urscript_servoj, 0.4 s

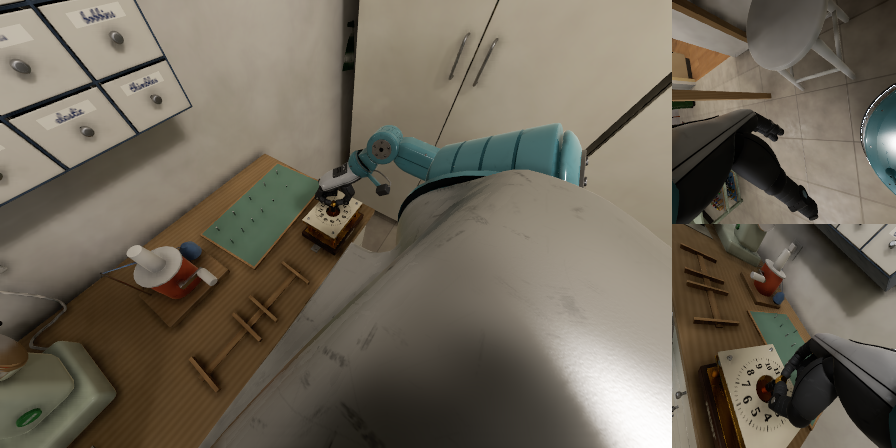R joints -29 46 29 125 70 -62 -27, 332 -384 872, 4 2 -100, 86 52 4, 2, tips 18 34 106, 18 57 108, 6 45 63. L joints -17 36 -35 101 7 -83 80, 103 306 611, -63 -10 -77, -52 -68 51, 96, tips 15 12 123, 21 -106 124, 4 -106 125. Torso joints 321. Base. Camera 103 -59 1364, 31 -46 -83, -83 -56 0
servoj([-0.5122, 0.7969, 0.5124, 2.1736, 1.2215, -1.0774, -0.4760]) # right
rq_move(249) # right
set_thumb([0.018, 0.034, 0.106]) # right
set_index([0.018, 0.057, 0.108]) # right
set_middle([0.006, 0.045, 0.063]) # right
servoj([-0.2940, 0.6343, -0.6022, 1.7626, 0.1252, -1.4446, 1.3989]) # left
rq_move(0) # left
set_thumb([0.015, 0.012, 0.123]) # left
set_index([0.021, -0.106, 0.124]) # left
set_middle([0.004, -0.106, 0.125]) # left
set_torso([0.321])
set_base([0.000, 0.000, 0.0000])

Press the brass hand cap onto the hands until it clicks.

servoj([-0.4926, 0.8199, 0.4971, 2.1569, 1.2330, -1.0955, -0.4541]) # right
rq_move(255) # right
set_thumb([0.019, 0.038, 0.104]) # right
set_index([0.019, 0.051, 0.105]) # right
set_base([0.000, 0.000, -0.0002])
